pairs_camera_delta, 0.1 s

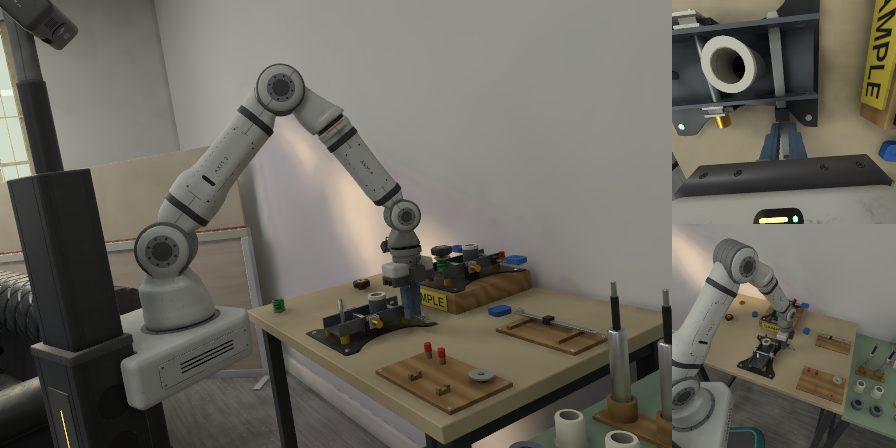R 173 200 1178, 13 98 12, 87 -17 47, 11. Base. Camera 417, -14 -98 -13

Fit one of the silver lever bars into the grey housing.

position x=-5 y=-1 z=+9 rotation rx=-0.1 ry=+0.0 rz=+0.0 grip=-11
